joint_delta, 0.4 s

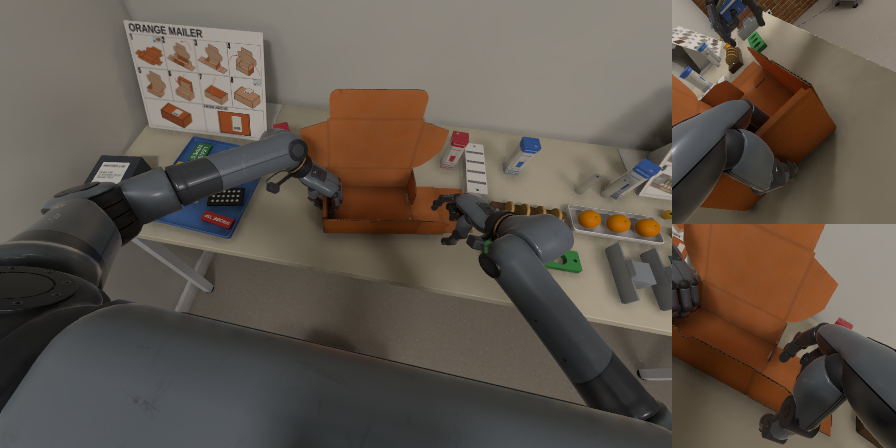R joints -7 43 -25 124 30 -47 30, 490 -164 101, 6 31 -95, 96 24 15, 46, tips 17 4 122, 27 89 124, 6 44 75, -13 40 67. L joints 35 47 -52 90 89 -56 -57, 529 133 22, 0 0 -100, -4 100 0, 4, tips 18 -38 123, 25 -60 123, 6 -57 125, -13 -55 120. Torso joints 734. Base. Camera 115 14 671, 49 10 -87, 21 -98 0

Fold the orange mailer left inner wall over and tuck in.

R500500500500500500500501t500500501i500500500m500500500r500500500 L497505500510497501507496t501487495i500503499m500509496r500500500 B500500500
